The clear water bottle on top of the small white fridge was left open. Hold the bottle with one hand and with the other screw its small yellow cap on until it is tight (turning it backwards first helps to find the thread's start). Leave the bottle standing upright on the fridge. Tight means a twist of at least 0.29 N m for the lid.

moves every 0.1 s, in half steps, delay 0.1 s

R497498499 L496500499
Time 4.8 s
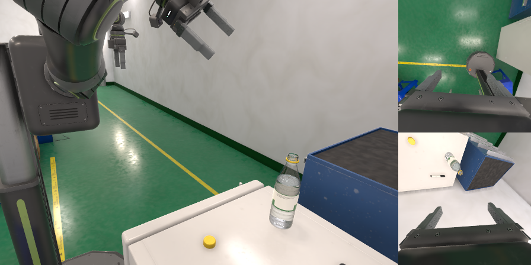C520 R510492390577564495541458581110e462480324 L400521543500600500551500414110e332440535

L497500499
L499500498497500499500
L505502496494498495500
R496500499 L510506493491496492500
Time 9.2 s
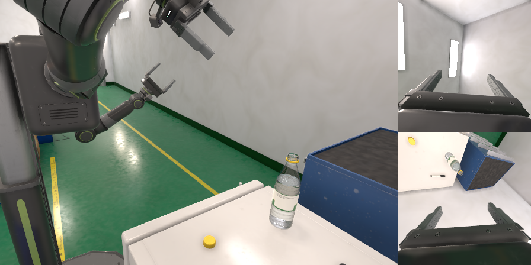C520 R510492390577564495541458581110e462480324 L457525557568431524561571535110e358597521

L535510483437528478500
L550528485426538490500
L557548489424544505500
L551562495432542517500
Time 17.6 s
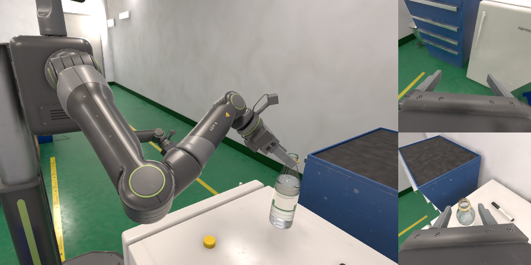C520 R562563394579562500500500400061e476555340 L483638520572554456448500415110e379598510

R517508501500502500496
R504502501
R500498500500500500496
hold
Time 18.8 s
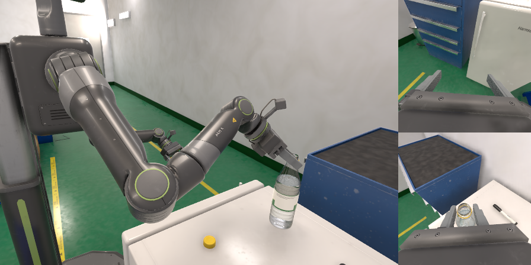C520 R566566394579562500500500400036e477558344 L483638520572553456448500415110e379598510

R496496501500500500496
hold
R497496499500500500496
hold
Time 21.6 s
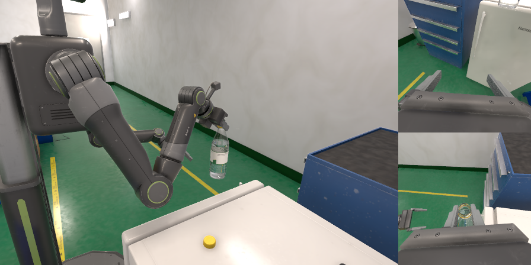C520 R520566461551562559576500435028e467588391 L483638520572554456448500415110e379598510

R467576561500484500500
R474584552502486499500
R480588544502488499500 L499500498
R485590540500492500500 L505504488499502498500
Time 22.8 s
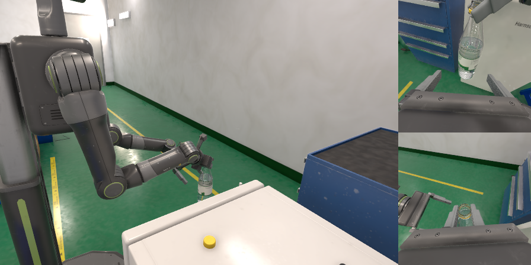C520 R510623491537562569588500453028e428599414 L497648501566552446437500422110e395594505

R496518508 L542514460502502499496
R496506501 L541512462
L537512465500500500500
L529508472
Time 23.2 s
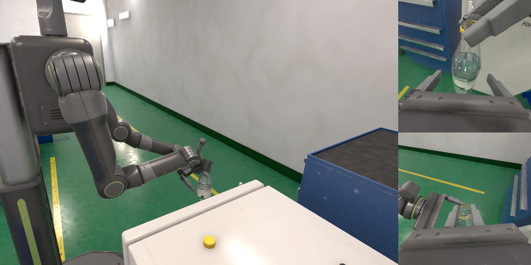C520 R509627493536562570589500454028e428598415 L507651492566552446436500423106e407588504

L519504481500500500496
L508500491
L499498498500498500496
L496496499
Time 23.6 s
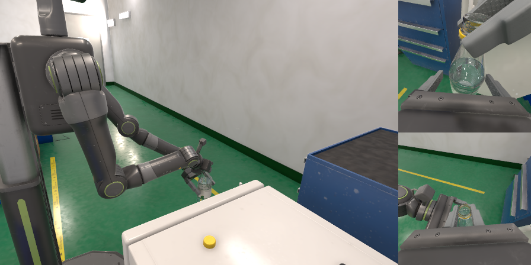C520 R509628493536562570589500454028e428598415 L512653489566552446436500423098e416582505

L496496499500500500496
L496496499
L496496499500500500496
hold
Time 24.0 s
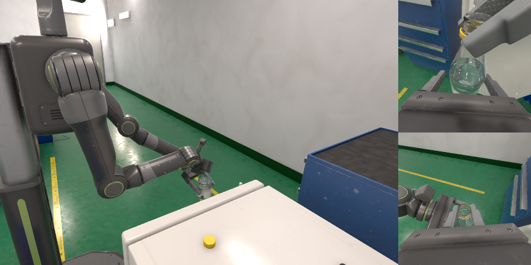C520 R509627493536562570589500454028e428598415 L511653489566552446437500423090e416582505

L496494499500500500496
hold
L496496499502500499496
hold
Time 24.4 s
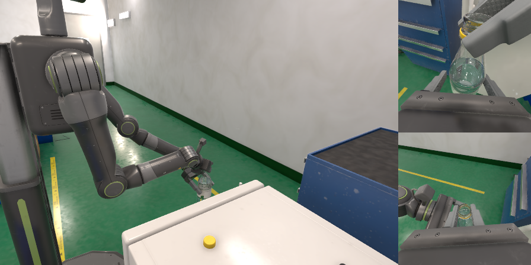C520 R509627493536562570589500454028e428598415 L511653489566553446437500423082e416582505

L496496499500500500496
hold
L497494499500500500496
hold
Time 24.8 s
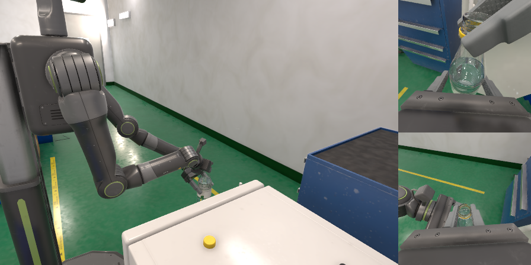C520 R509627493536562570589500454028e428598415 L511653489566553446437500423074e416583505

L496496499500500500496
hold
L496496499500500500496
hold
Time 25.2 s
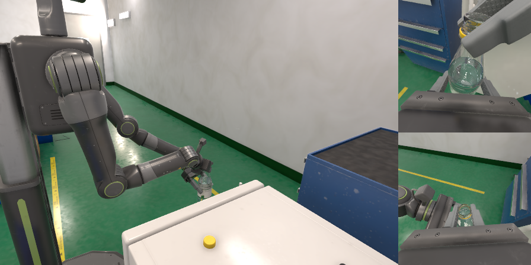C520 R509627493536562570589500454028e428598415 L511653489566553446437500423068e416583505

L497496499500500500496
hold
hold
hold
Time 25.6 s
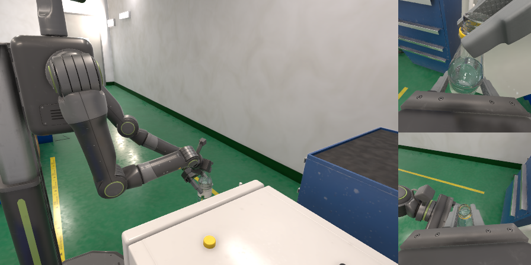C520 R510627493536562569589500454028e428598415 L511653489566553446437500423068e416582505

hold
L496494499
L495492497
hold
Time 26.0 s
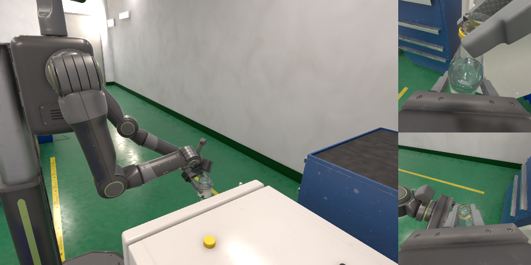C520 R509627493536562570589500454028e428598415 L511653489566553446437500423068e416583505

hold
L497494499499500498505
hold
hold
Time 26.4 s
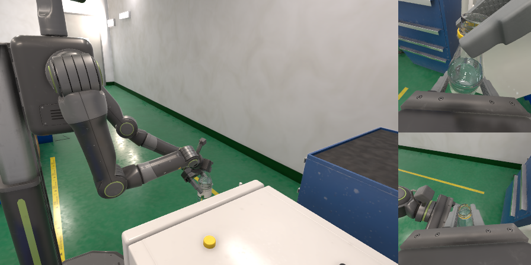C520 R510627493537562570588500453028e428598415 L511653488566553446437501423067e415583504

hold
hold
hold
hold
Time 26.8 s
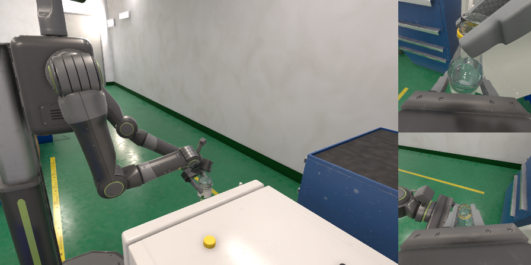C520 R509627493537562570588500453028e428598415 L511653488566553446437501423067e415583504

hold
hold
R498500501500498500526
hold
R497498499
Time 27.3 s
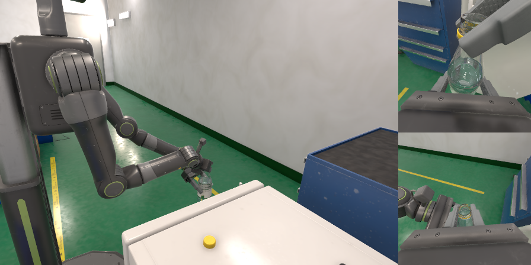C520 R510627493536562570589500454028e428598415 L511653488566553447437501423067e415583504

hold
L497494499498500501505
hold
R495492497 L496494501500500500505
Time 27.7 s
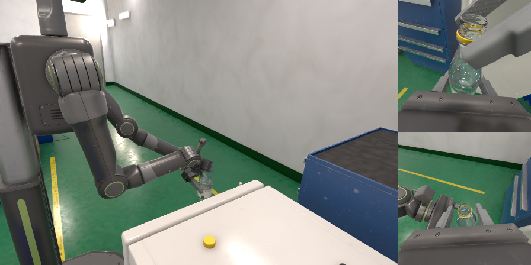C520 R509627493536562570589500454054e428598414 L511653488566553446437500423064e415583504

R494482494
R492464480
R488446462496498499500 L497494499499500498505
R488442441489494497500
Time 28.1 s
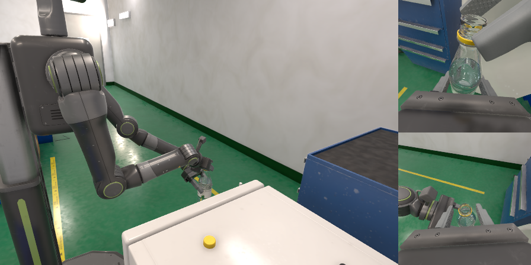C520 R509623491536562570589500454054e427599414 L511653489566553446437500423062e415583504

R492452419479488494500
R496464405473484494500
R500476399471480494500 L496494499500500500505
R501482397471478494500
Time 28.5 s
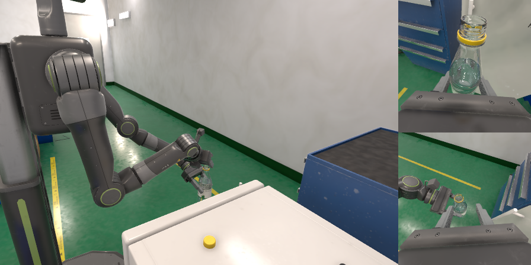C520 R507613474533570563592491462054e430600404 L511653488566552446437500423061e416583505

R501484397471478494500
R500486398472478496500
R500488398472478496500
R500488398472478498500
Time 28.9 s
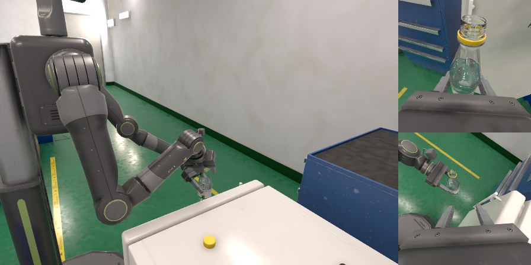C520 R508610451526581552596481481054e441598383 L511653488566553446437500423060e416583505

R498490398474478498500
R498492398474476498500
R498494400475474499500
R500496399473474502500
